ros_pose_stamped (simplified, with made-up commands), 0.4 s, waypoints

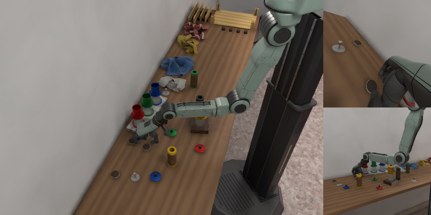R 622 -163 883, 0 0 -100, 93 -38 1, 31, tips 21 22 131, 22 91 132, 8 53 90, -13 49 79. Base. Camera 902 842 2180, -25 -67 -70, -93 38 -3
pose: {position: {x: 0.6218, y: -0.1626, z: 0.8831}, orientation: {x: 0.831, y: 0.557, z: 0.001, w: 0.003}}
gripper: {position: 0.0308}
thumb: {thumb_x: 0.0214, thumb_y: 0.0220, thumb_z: 0.1305}
index: {index_x: 0.0218, index_y: 0.0912, index_z: 0.1316}
middle: {middle_x: 0.0080, middle_y: 0.0527, middle_z: 0.0897}
ring: {ring_x: -0.0132, ring_y: 0.0487, ring_z: 0.0792}
base: {forward: 0.0000, left: 0.0000, turn_left: 0.000}

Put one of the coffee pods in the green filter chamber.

pose: {position: {x: 0.6218, y: -0.1625, z: 0.8793}, orientation: {x: 0.830, y: 0.558, z: 0.003, w: 0.006}}
gripper: {position: 0.0306}
thumb: {thumb_x: 0.0212, thumb_y: 0.0223, thumb_z: 0.1301}
index: {index_x: 0.0218, index_y: 0.0913, index_z: 0.1316}
middle: {middle_x: 0.0080, middle_y: 0.0527, middle_z: 0.0898}
ring: {ring_x: -0.0132, ring_y: 0.0487, ring_z: 0.0789}
base: {forward: 0.0003, left: 0.0000, turn_left: 0.000}
